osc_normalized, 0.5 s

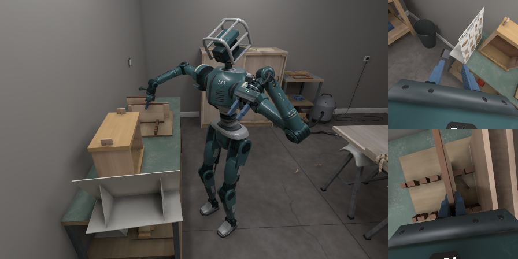R 361 -563 159, 30 -17 -94, -48 -88 1, 10. L 327 395 463, 72 0 -70, -1 -100 -1, 42. Base. Camera 901 969 840, -48 -73 -49, -84 55 0

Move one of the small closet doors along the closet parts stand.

[-0.003, 0.001, 0.236, 0.000, 0.000, 0.000, 1.00, 0.000, 0.000, 0.000, 0.000, 0.000, 0.000, 0.24, 0.000, 0.000, 0.000]
